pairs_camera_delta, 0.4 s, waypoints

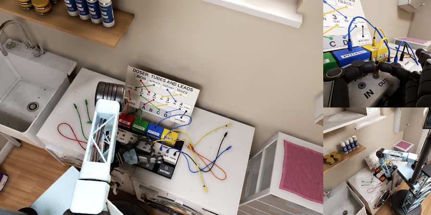R -50 206 1373, 90 -35 25, 42 80 -43, 3, tips 0 -15 159, 30 95 176, 0 12 161, -30 101 174. Base. Camera 1401, 5 -48 -88

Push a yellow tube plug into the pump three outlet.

position x=+1 y=+3 z=+8 rotation rx=-0.1 ry=+0.0 rz=+0.2 grip=-3 thumb thumb_x=+0 thumb_y=+15 thumb_z=-10 index index_x=+0 index_y=+1 index_z=+0 middle middle_x=+0 middle_y=-24 middle_z=-16 ring ring_x=+0 ring_y=+6 ring_z=-5 | base forward=+0 left=+0 turn_left=+0.0
